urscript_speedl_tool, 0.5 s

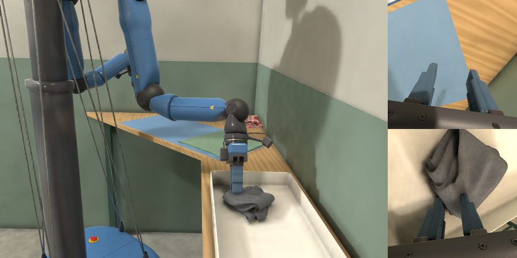R 126 408 809, 0 89 -45, -1 -45 -89, 27. L -283 318 1655, 10 99 11, -25 -8 96, 47. Base. Camera 1241, 1 28 96, 100 -2 0

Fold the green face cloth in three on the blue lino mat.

speedl(in_tool([0.001, -0.001, -0.033, 0.00, -0.01, 0.00]), a=5) # right
rq_move(144) # right
speedl(in_tool([0.000, 0.000, 0.000, 0.00, 0.00, 0.00]), a=5) # left
rq_move(127) # left
set_base([0.000, 0.000, 0.000])
